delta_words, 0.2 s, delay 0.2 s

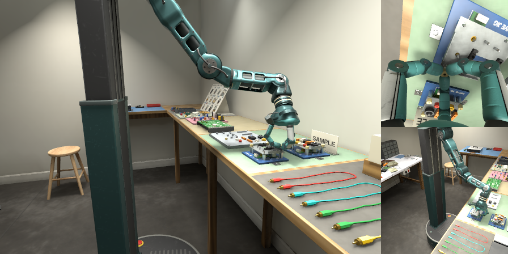R 332 248 773, 0 100 1, -9 -1 100, 8, tips 0 -12 135, 10 6 135, -11 6 135. Base. Camera 277, 0 20 98, 100 2 0

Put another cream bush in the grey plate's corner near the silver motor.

R left 1 down 2 away 1 tipnear 1 close 8t500503498i493496495m507496495 B500500500
